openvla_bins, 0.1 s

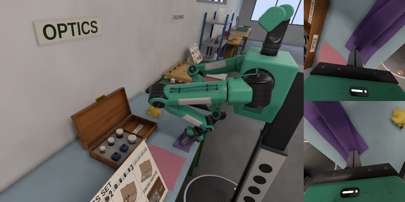R 319 205 1317, -57 56 61, -37 -83 41, 1. L 207 261 1172, -51 61 60, 84 50 21, 2. Base. Camera 829, 6 -87 -48

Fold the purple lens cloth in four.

124 119 127 124 132 121 0 123 120 127 124 132 121 0 128 128 128
